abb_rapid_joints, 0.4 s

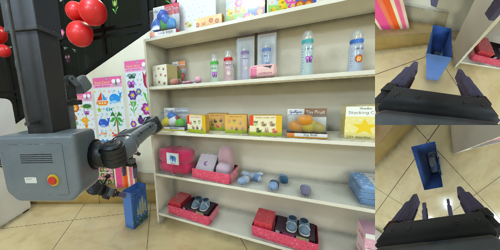R joints 105 20 -114 93 -70 13 5, 507 -103 399, -1 1 -100, -39 -92 0, 94. L joints 71 21 -122 115 13 -71 -86, 432 -46 298, 75 -32 -58, -39 -92 0, 94. Torso joints 15. Base. Camera -754 -651 937, 98 10 -15, 9 -99 -5
T_ROB_R: MoveAbsJ [104.8,20.3,-114.0,92.9,-70.4,13.3,4.9], vmax, fine, tool0;
T_ROB_R: g_MoveTo 93.6;
T_ROB_L: MoveAbsJ [70.6,20.6,-122.4,114.9,13.3,-71.3,-86.1], vmax, fine, tool0;
T_ROB_L: g_MoveTo 93.8;
Set_torso [15.1];
Set_base [0.0,0.0,0.0];

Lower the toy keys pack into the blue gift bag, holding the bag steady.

Stop;
